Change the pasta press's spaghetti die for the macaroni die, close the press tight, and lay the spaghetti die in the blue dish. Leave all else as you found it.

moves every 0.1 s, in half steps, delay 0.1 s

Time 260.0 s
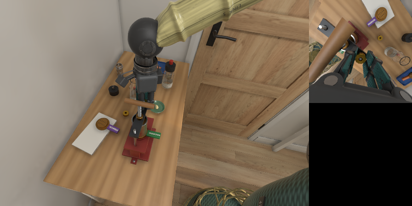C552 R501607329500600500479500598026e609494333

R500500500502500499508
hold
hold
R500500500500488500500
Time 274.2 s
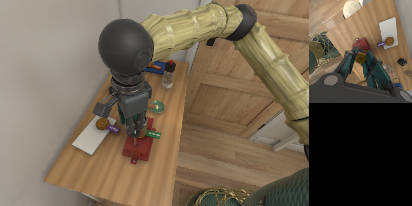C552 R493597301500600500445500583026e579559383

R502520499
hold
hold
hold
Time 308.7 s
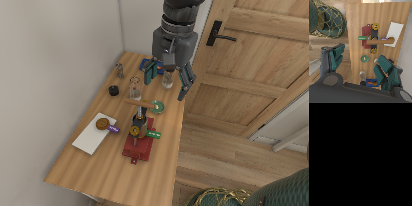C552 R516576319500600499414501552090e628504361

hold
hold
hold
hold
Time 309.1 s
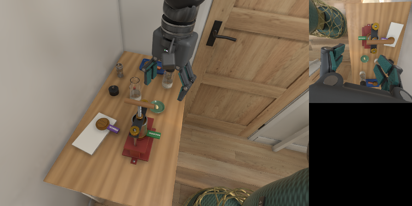C552 R516576319500600499414501552090e628504361

done
